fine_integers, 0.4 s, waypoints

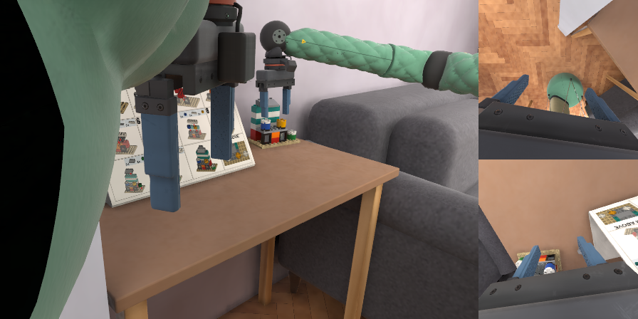R 812 -247 877, -8 1 -100, 20 98 0, 73. L 407 434 995, 0 0 -100, 41 -91 0, 110. Base. Camera 177 645 1113, 62 -71 -34, -75 -66 3
81211,-24702,87717,-3025,-30435,-91,7252,40667,43399,99473,30692,6522,-54,11000,0,0,0

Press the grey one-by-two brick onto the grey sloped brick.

88392,-23580,85114,-9841,-28588,-594,7252,40607,43388,99501,30727,6454,-72,11000,-4,5,9
